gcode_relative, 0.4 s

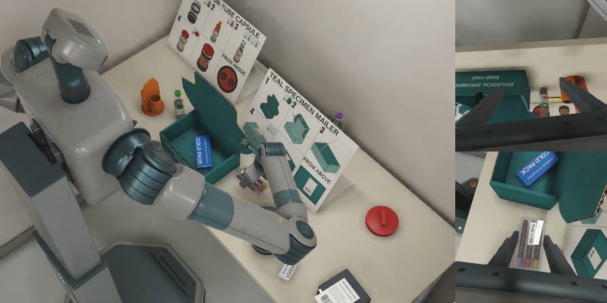R 486 -141 864, -2 34 -94, 100 8 1, 57. L 324 235 870, 64 -9 -76, -2 99 -13, 128. Base. Camera -275 -950 2697, 35 43 -83, 76 -65 -1

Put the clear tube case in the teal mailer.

T1 G91 G1 X-53.6 Y32.0 Z35.4 A0.1 B0.0 C-16.1 S47.3
T2 G91 G1 X26.9 Y31.0 Z43.7 A-7.1 B14.8 C13.5 S128.0
